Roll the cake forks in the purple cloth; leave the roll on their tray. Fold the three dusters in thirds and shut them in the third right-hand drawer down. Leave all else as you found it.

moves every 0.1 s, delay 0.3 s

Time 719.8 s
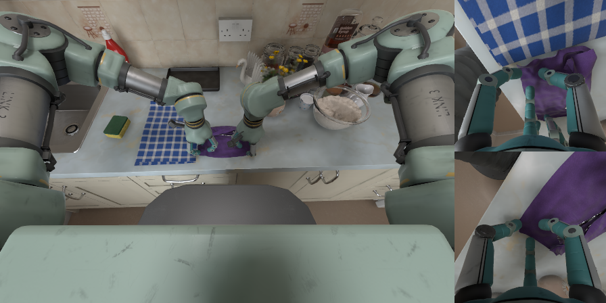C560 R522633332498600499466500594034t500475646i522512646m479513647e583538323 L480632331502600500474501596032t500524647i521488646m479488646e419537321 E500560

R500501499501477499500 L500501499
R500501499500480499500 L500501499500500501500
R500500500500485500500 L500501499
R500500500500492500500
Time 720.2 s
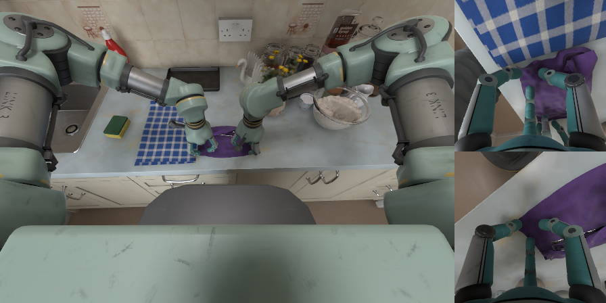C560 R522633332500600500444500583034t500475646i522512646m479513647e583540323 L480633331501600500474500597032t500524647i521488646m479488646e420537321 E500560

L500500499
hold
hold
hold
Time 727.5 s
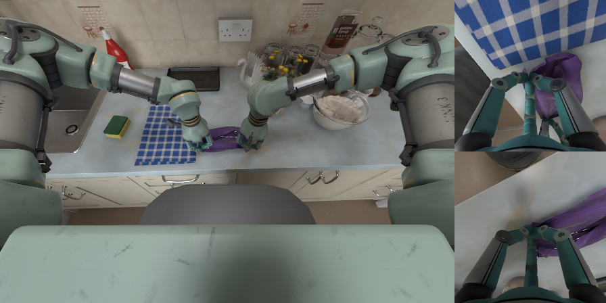C560 R524631333491600500438495578000t500497646i502505640m493508646e590541321 L478631333509600500475502597000t500505647i507493646m494496642e414538319 E500560

hold
R500499499
R500497501500502500500 L499497501
R500494505501505500500 L499494504501499499500
R500490508501507500500 L499490508502499499500
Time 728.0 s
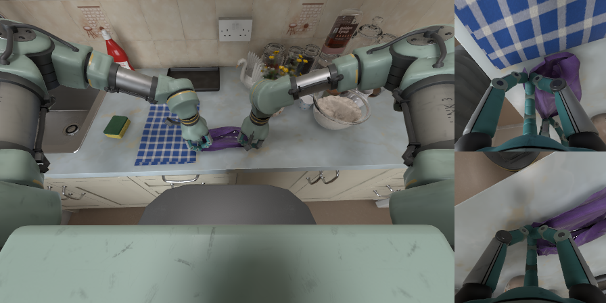C560 R524631333491600500438495578000t500497646i502505640m493508646e591541320 L478631333509600500475503597000t500505647i507493646m494496642e413538318 E500560

R500488510502508501500 L499489510502499499500
R500488510501508501500 L499488510502499499500
R500489509501508501500 L499489510502499498500
R500490510501508501500 L499490510502500498500
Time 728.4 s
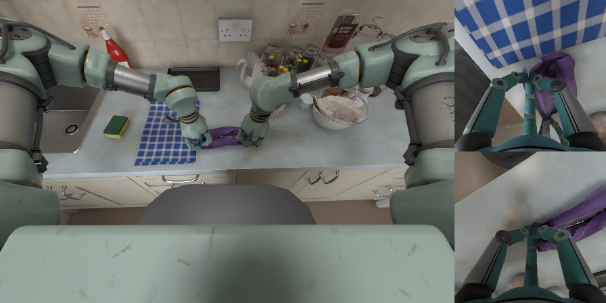C560 R524629336491600501443494582000t500497646i502505640m493508646e591539320 L478629335510599501474501597000t500505647i507493646m494496642e412537318 E500560

R500491511502509501500 L499491512502500498500
R500492512501510501500 L499493513502500499500
R500493512501510501500 L500494513503500499500
R500494512501510501500 L500494513
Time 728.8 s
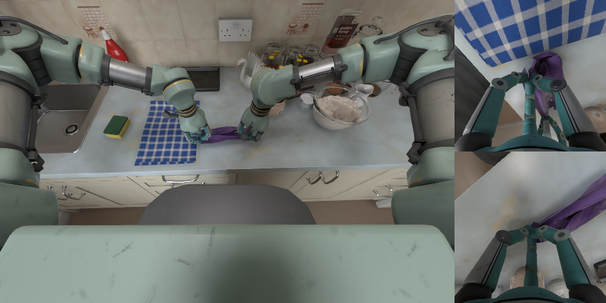C560 R524626340490599504452492587000t500497646i502505640m493508646e591537320 L478626339512599503474500596000t500505647i507493646m494496642e411535317 E500560

R500494512501509502500 L500494513502500499500
R500495511501509502500 L499495513502500499500
R500496511501509501500 L499497512
R500498511500510500500 L500499511502500500500
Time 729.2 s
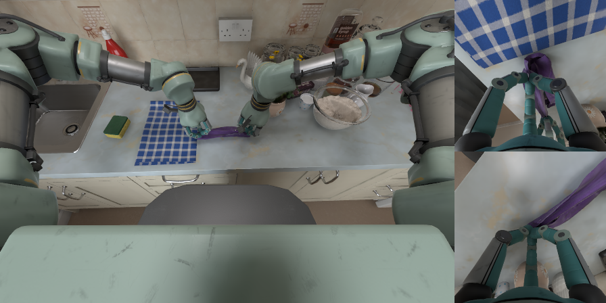C560 R523624345488599506464490593000t500497646i502505640m493508646e590535320 L478624345513599506473498596000t500505647i507493646m494496642e411535317 E500560

R499500511500510500500 L500500511
R500501511500510501500 L500501511
R500501511500510501500 L499501511501500500500
R500500509500508501500 L500500508
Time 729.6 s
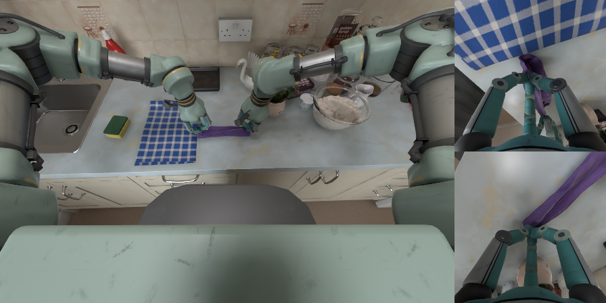C560 R523623350489599508475490596000t500497646i502505640m493508646e589535320 L478624349514599508474496596000t500505647i506493646m494496642e412535317 E500560

L500500504
hold
hold
hold
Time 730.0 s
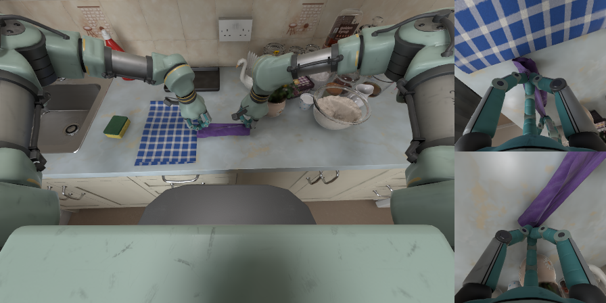C560 R523624353488599508484490598000t500497646i502506640m493508646e588536321 L478624352514599508474496596000t500505647i506493646m494496642e413536318 E500560

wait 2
R501500503501502499500 L500500502501500500500
R501501507502503499500 L500501506
R501502510503504499500 L501502509
R501502510503505499500 L501502510501500500500
R501502510503505498500 L501503509
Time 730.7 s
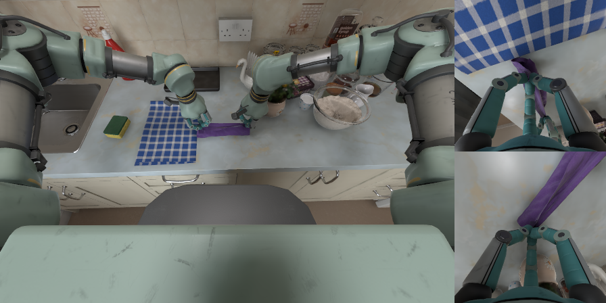C560 R523624353489599509485489598000t500497646i502505640m493508646e588536321 L478625353514599509474495596000t500505647i506493646m494496642e413536318 E500560

R501502510503505498500 L500503509502500500500e507502503
R501503510503504498500 L500503509502500500500
R501504510503504499500 L500504509
R501506509504503499500 L500504508502500500500
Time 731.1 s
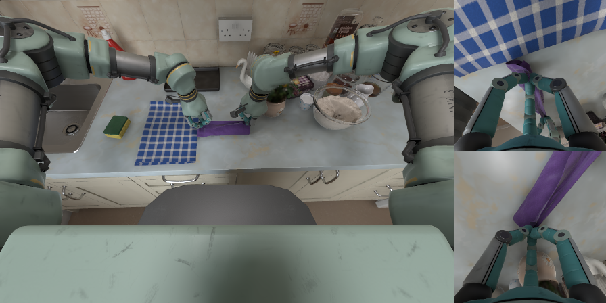C560 R523625357491599513490486599000t500497646i502505640m493508646e586536322 L478626357514599510474494596000t500505647i506493646m494496642e415538319 E500560

R501506509504503499500 L500505507502499500500
R501506510504503498500 L500505507503500500500
R500505509504503498500 L501505507
R500503506 L500503505502500500500
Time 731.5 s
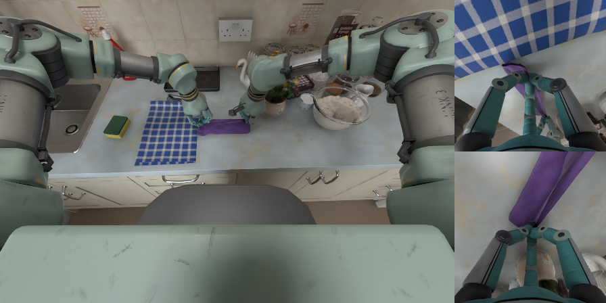C560 R524628362493598518494482598000t500497646i502505640m493508646e584538322 L478628361514598512473492596000t500505647i506493646m494496642e416539319 E500560

hold
hold
hold
hold
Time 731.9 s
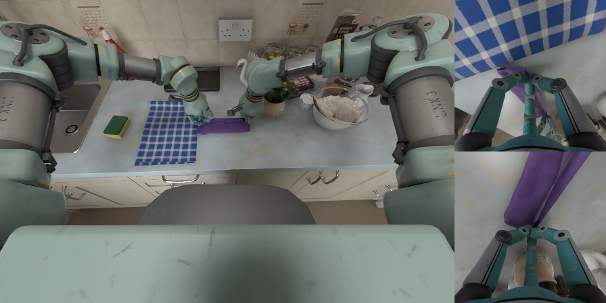C560 R524629365495598521497479598000t500497646i502505640m493508646e582539323 L478630363514598514473490596000t500505647i506493646m494496642e417540320 E500560

R501501500 L500501500500500501500
R501504501 L500503501500500502500
R501506502 L501505502
R500506502 L501506502500500503500
R500506502 L501506502
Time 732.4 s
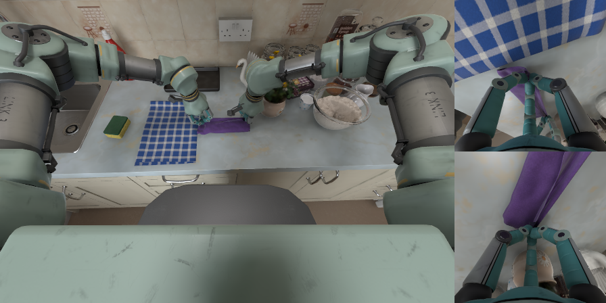C560 R524630365495598521497479598000t500497646i502505640m493508646e582539323 L478631364513598514473490596000t500505647i506493646m494496642e418540320 E500560

R500505502500501499500 L501506502500500503500
R500506501 L500505502
R500505501 L501505502500500502500
R501504500 L500503501
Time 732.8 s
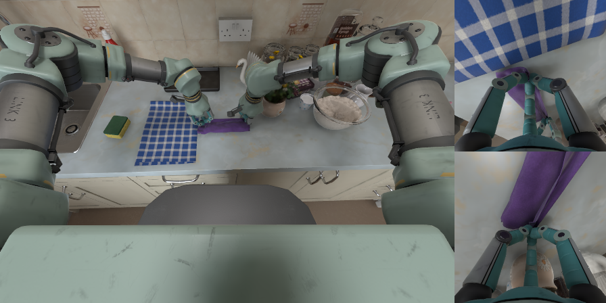C560 R524633366496598521497479598000t500497646i502505640m493508646e581541323 L478633365510598514473489596000t500505647i506493646m494496642e420542321 E500560

hold
hold
hold
hold
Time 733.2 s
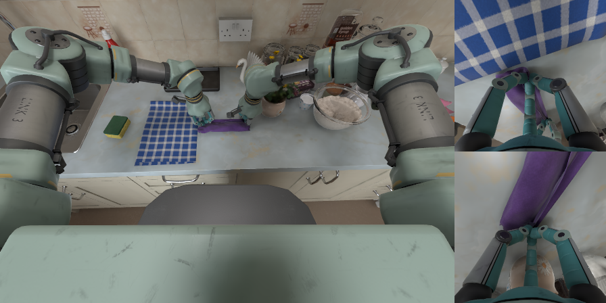C560 R524634367496598521497479598000t500497646i502505640m493508646e580543324 L478635365509599514474489596000t500505647i506493646m494496642e422543322 E500560

hold
hold
L499498499
hold
hold
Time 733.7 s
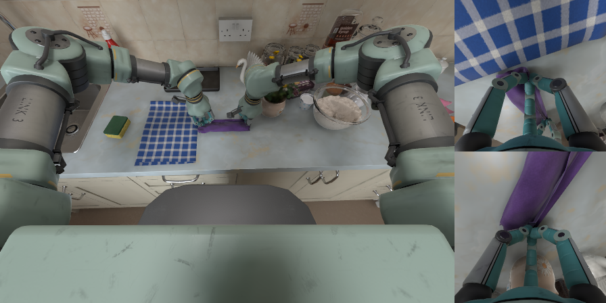C560 R524634367496598521497479598000t500497646i502505640m493508646e580543324 L478635366509599514474489596000t500505647i506493646m494496642e422543322 E500560

Rt500528477i479484479m534477466 Lt500471477i467523466m527516475
Rt500511490i492492493m519485484 Lt500488489i482514484m513508490
Rt500490498i509502503m498498497 Lt500508498i503502497m495498501
Rt500484501i516506507m490503501 Lt500515500i511496500m488493504
Rt500483501i518508507m488506501 Lt500515501i513495501m486491505
Rt500489501i511505504m490505502 L500499498i510495503m490494504
Rt500497500i504502501m496502501 Lt500503501i504498502m497498502
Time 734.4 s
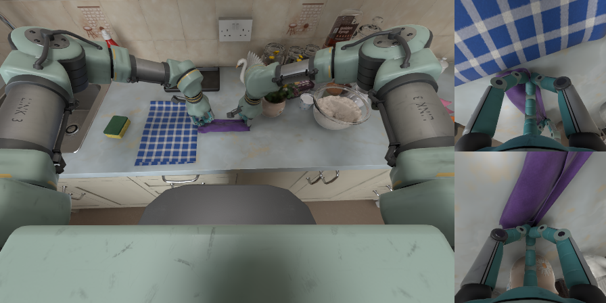C560 R524634367496598521497479598012t500485646i511507644m488507645e580543324 L478635366509599514474489596013t500515645i512493645m488493644e422543322 E500560

Li500500501
Lt500499500i499500500m501500500
Lt500499500
hold
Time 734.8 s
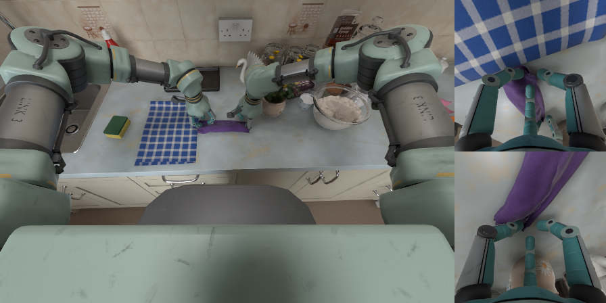C560 R524634367496598521497479598026t500479646i518511646m482510647e580543324 L478635365509599514474489596026t500521647i518490647m482489647e422543321 E500560

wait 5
R500494498 L500494498
R500489498 L500489498
R500485497 L499485497
R500484497 L499484497
R500484497 L499485497
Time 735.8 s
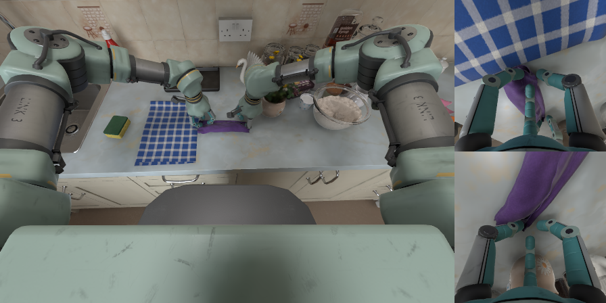C560 R524633367496598521497479598026t500479646i518511646m482510647e580542323 L478633365509599514474489596025t500521647i518490647m482489647e421542321 E500560

R500484497 L500484497
R500485497 L500485497
R500486497 L499486497
R500489498 L499490498
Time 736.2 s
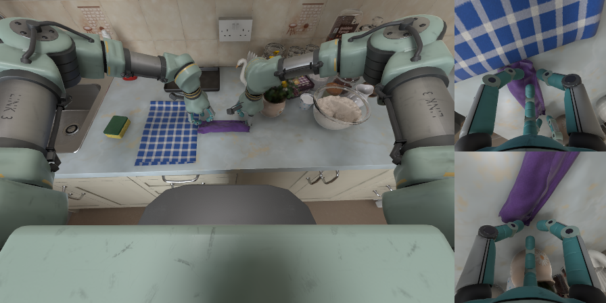C560 R524628366496598521497479598026t500479646i518511646m482510647e581538323 L478628365509599514474489596025t500521647i518490647m482489647e420538321 E500560

L499494498
hold
hold
hold
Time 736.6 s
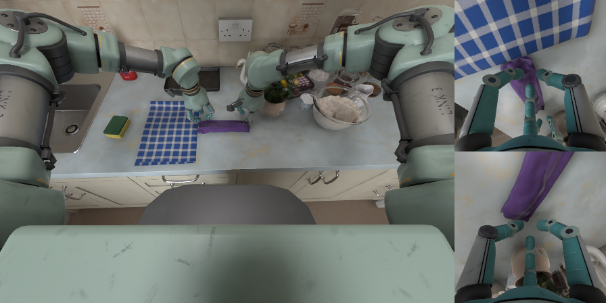C560 R524624366496598521497479598026t500479646i518511646m482510647e582535323 L477625364509599514474489596025t500521647i518490647m482489647e419536320 E500560

R501498497 L502498498t500508500i507496500m493496500
R503498494499500501500 L504498498500502500500t500516500i514492500m486492500
R505497491 L508497498500503500500t500523500i521488500m479488500
R507496489498499502500 L510497498500505499500t500525500i523487500m477487500
R508496488498499503500 L512497498500505499500
R509496488498499503500 L511497498500506499500
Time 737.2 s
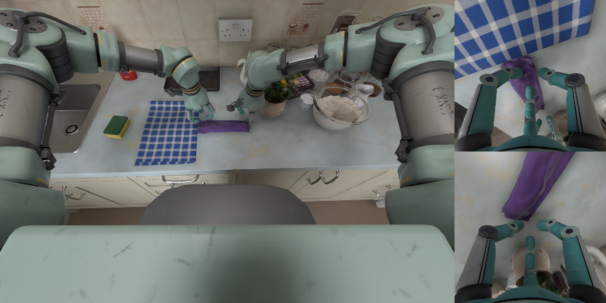C560 R524624365496598520497480598026t500479646i518511646m482510647e583535322 L478625364509599514475489596046t500532647i526485647m474485647e420536321 E500560

R508496488498500503500 L511497498500505499500
R508496488498500502500 L511497498500505499500
R507496488497500502500 L511497498500505499500
R507496488498499502500 L511497498500506499500
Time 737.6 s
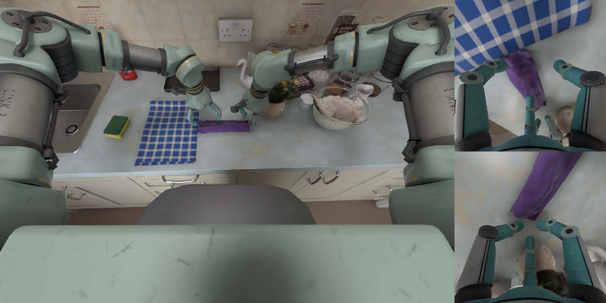C560 R527624361493598518497482598026t500479646i518511646m482510647e588535321 L482624364511599513481489598089t500553647i545474647m455474647e422536321 E500560

R507496488498499503500 L511497498500506499500
R508497487498500503500 L511497498500506499500
R508497487497500503500 L511497498500505499500
R508496487 L511497498500505499500
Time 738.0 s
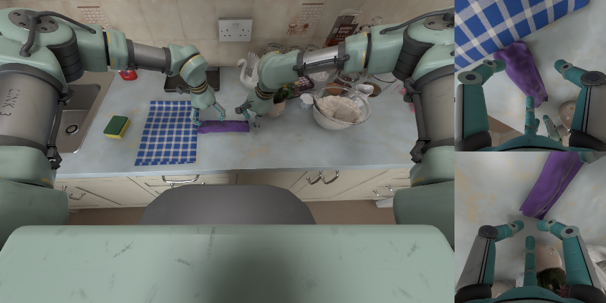C560 R529622357490598515497485599026t500479646i518511646m482510647e593534319 L486624364513598512488490599090t500553647i546474647m454473647e424536322 E500560

R507496488498499502500 L510500499500505499500
R507496488498499502500 L509503500501504499500
R507497488497500503500 L507507500501504500500
R507497488497500503500 L506510500501503500500
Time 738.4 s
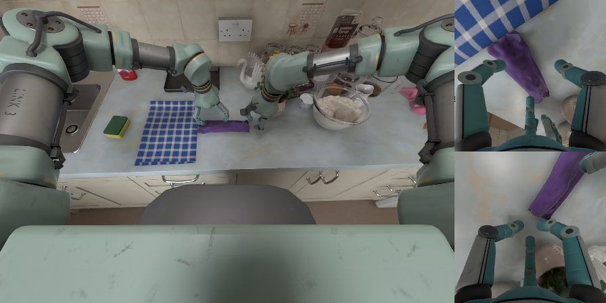C560 R532622353487598512497487599026t500479646i518511646m482510647e597534317 L490623364515598511494490599090t500553647i546474647m454473647e426537323 E500560

R506497489 L504510500
R505497491 L503508501500502500500
R503498494499500501500
R501498497
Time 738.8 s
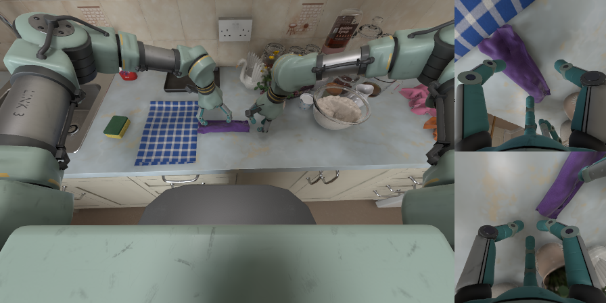C560 R534621350484598509497490599026t500479646i518511646m482510647e602534314 L492626364515598511498489599090t500553647i546474647m454473647e429540323 E500560

hold
hold
hold
L499500499
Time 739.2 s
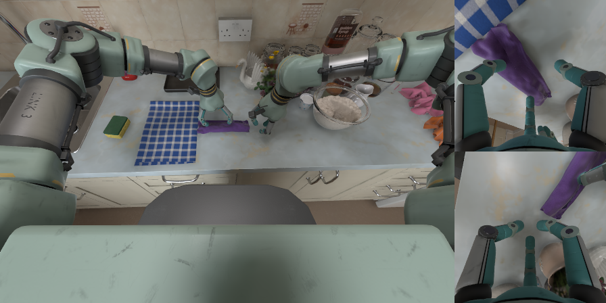C560 R535621348482598508497491600026t500479646i518511646m482510647e603534314 L493628365515598510499490599090t500553647i546474647m454473647e430540324 E500560

L499501499
L499503500
L499503501
L499504501
L499504501
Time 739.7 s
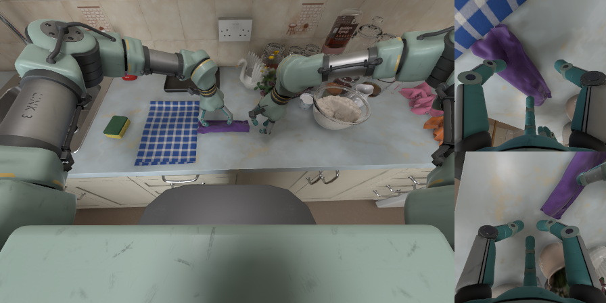C560 R535621348482598508497491600026t500479646i518511646m482510647e603534314 L493628365515598510499490599090t500553647i546474647m454473647e430541324 E500560

L500504501
L499503501
L499502500
hold
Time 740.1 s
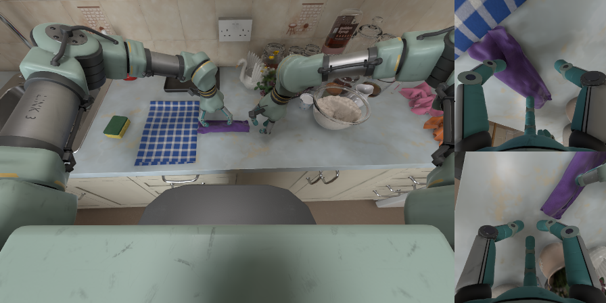C560 R535621348482598508497491600026t500479646i518511646m482510647e603534314 L493630366515598510499490599090t500553647i546474647m454473647e430542324 E500560

L499500499
hold
hold
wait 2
L500500500
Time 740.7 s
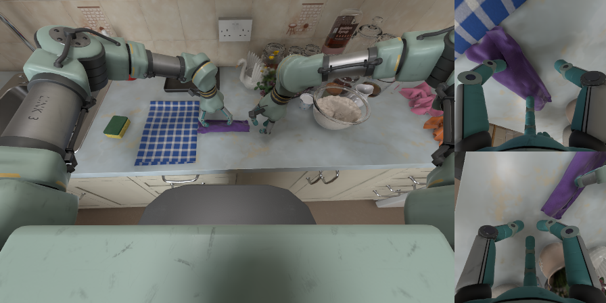C560 R535621348482598508497491600026t500479646i518511646m482510647e603534314 L493631366515598510499490599090t500553647i546474647m454473647e431543324 E500560

L500500502i501499500
L500501504
L500501505
L500502505
L500502505
L500501505501500500500
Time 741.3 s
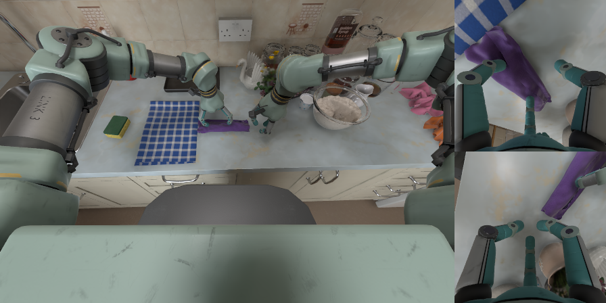C560 R535621348482598508497491600026t500479646i518511646m482510647e603534314 L493631368515598510499490599090t500553647i546473647m454473647e432544324 E500560

L500500506
L500500505500500502500
L499501505500500503500
L500501505500500504500
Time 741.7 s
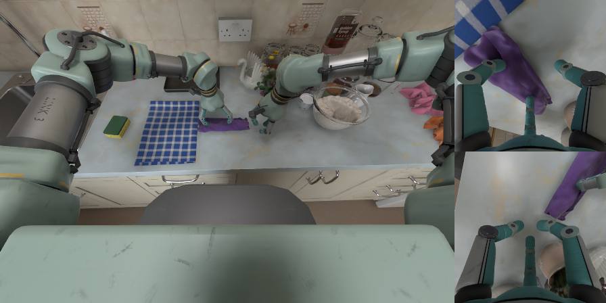C560 R535621348482598508497491600026t500479646i518511646m482510647e603534313 L493632370515598510499490599090t500553647i546473647m454473647e433545324 E500560

L500501505500499504500
L501501504500499505500
L500501504501499505500
L500501504501500505500
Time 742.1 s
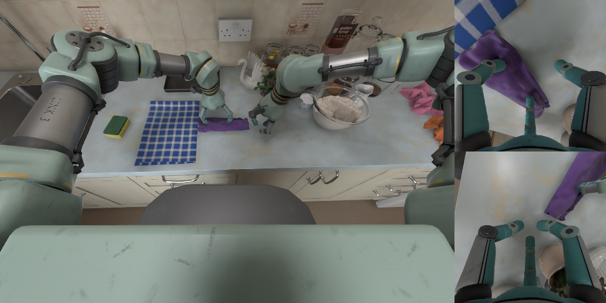C560 R535621348482598508497491600026t500479646i518511646m482510647e603534314 L493633372511599510500490599090t500553647i546473647m454473647e437545325 E500560

L500501505501500504500
L500501505500500504500
L499501505501500503500
L499500505
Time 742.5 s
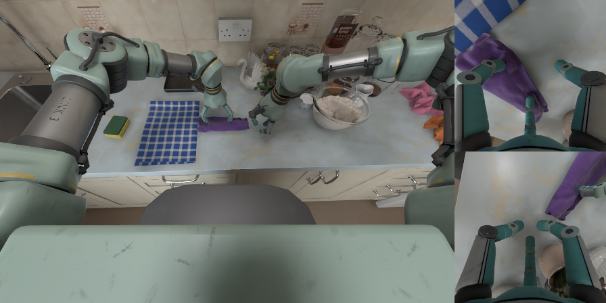C560 R535621348482598508497491600026t500479646i518511646m482510647e603534314 L493634374505599511499489599091t500553647i546473647m454473647e441545325 E500560

L499499505501500502500
L500498505501500502500
L500499505
L499499505502500501500
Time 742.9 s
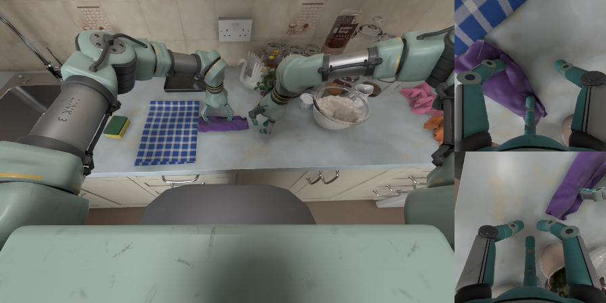C560 R535621348482598508497491600026t500479646i518511646m482510647e603534313 L493635377502599512500488599091t500553647i546473647m454473647e445546326 E500560

L499499504
L499498505502500500500
L499498505
L499498505502500500500
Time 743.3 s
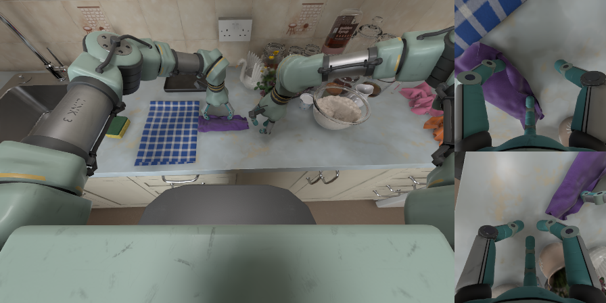C560 R535621348482598508497491600026t500479646i518511646m482510647e603534313 L493635379500599513500487599091t500553647i546473647m454473647e447547326 E500560

L499498505502500500500
L499498505502500500500
L499498505502500500500
L499498505502500500500
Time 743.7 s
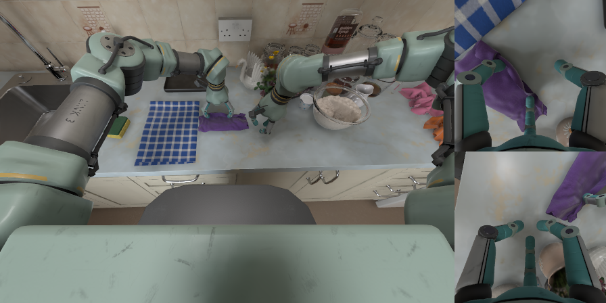C560 R535621348482598508497491600026t500479646i518511646m482510647e603534313 L493634381500599514500486599091t500553647i546473647m454473647e448547326 E500560

L499498505502500500500
L499498503
hold
hold
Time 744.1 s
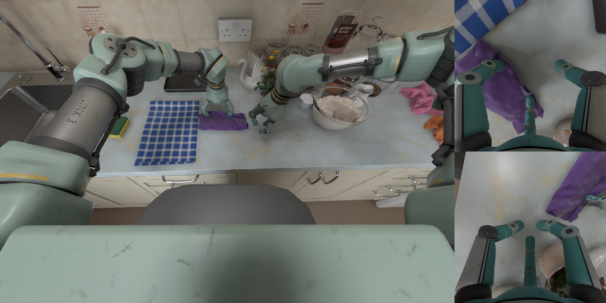C560 R535621348482598508497491600026t500479646i518511646m482510647e603534313 L493634384500599517500483599091t500553647i546473647m454473647e449548326 E500560

hold
hold
hold
hold
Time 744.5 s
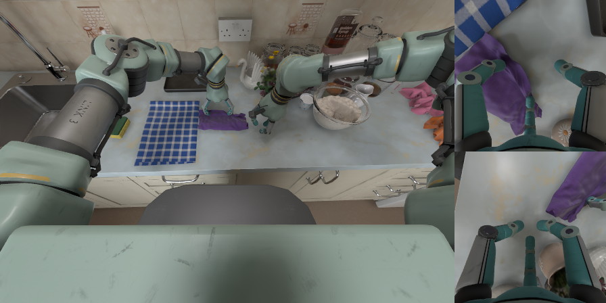C560 R535621348482598508497491600026t500479646i518511646m482510647e603534313 L493634384500599517500483599091t500553647i546473647m454473647e449548326 E500560

hold
R497499500500502499500t500495500i505503500m495503500 L498493498t500495500i496503500m504502500
R496500502500505499500t500486500i512507500m488507500 L498488498t500488500i490506500m510506500
R493500505500509499500t500483500i515508500m485509500 L498479498t500488500i490506500m510506500
R491501507499512499500 L497476496500501499500t500499500i499501500m501501500
R490500508499514498500 L491477491499506499500t500490498i487508497m513508497
R490501508499515498500 L485483484498512498500t500497500i497502500m503502500
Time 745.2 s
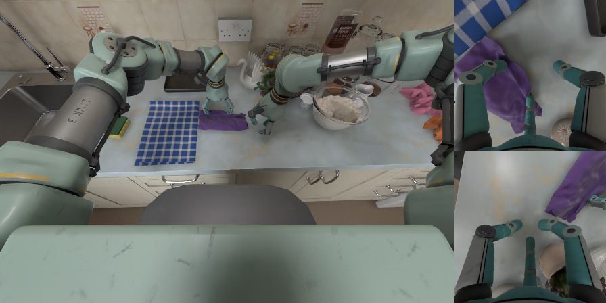C560 R534621349484598509502491600049t500467646i528516646m472516647e602534314 L493631384500599517500483599072t500543647i539477647m461478647e448546326 E500560

R490501508499514498500i501501500 L480488479498517497500t500490498i488507497m512507497
R490501508499514498500 L478490478497518497500t500501501i502499501m498499501
R490500508499514498500 L478490478497518497500
R490500508499515499500 L479489479497518497500
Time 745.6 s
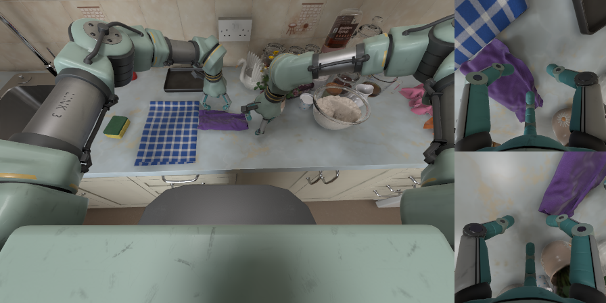C560 R531622352487599510519493598062t500461646i534519646m466520647e596533317 L489625380504599515511484598057t500537646i532482646m469482646e440540325 E500560

R491501508499515499500 L480489478497518497500
R492501508499514499500 L481489479497517497500
R492501507499512498500 L483491482497515497500
R494500505500509499500 L487493485497512498500
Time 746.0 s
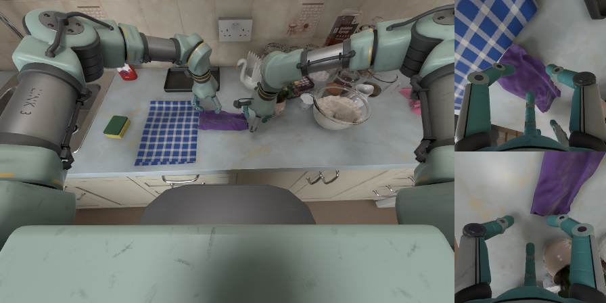C560 R529622355490599510533494594062t500461646i534519646m466520647e590532320 L483622374510599511529486595061t500538647i534481646m467481647e427536323 E500560

R496500502500505499500 L492496491
hold
hold
hold
